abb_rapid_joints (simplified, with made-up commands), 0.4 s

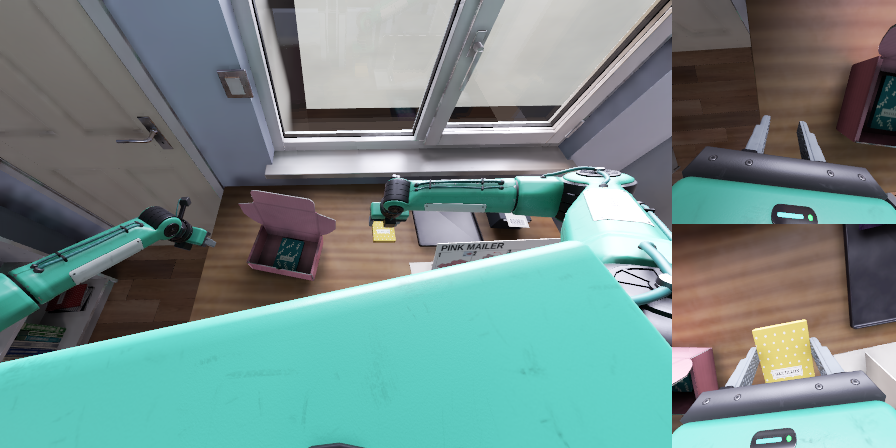R joints 52 52 -90 109 47 -69 80, 488 -259 152, 17 -4 -99, -22 -97 0, 73. L joints 48 56 -81 92 60 -54 17, 557 352 122, 18 -9 -98, -42 -91 0, 40. Torso joints 851. Base. Head -12 60. Camera 120 -14 864, 48 -10 -87, -21 -98 0
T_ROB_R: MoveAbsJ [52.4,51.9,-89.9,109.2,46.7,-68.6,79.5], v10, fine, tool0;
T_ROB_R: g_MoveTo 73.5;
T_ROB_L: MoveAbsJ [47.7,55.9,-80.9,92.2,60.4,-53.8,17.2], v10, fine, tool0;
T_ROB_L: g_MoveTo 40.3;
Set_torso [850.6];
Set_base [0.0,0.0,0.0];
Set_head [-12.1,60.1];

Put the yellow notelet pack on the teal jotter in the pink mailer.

T_ROB_R: MoveAbsJ [46.9,43.4,-90.9,118.7,37.7,-81.5,103.1], v400, fine, tool0;
T_ROB_R: g_MoveTo 67.7;
T_ROB_L: MoveAbsJ [47.8,55.9,-80.9,92.3,60.5,-53.9,17.2], v10, fine, tool0;
Set_torso [849.6];
Set_base [0.0,0.1,0.0];
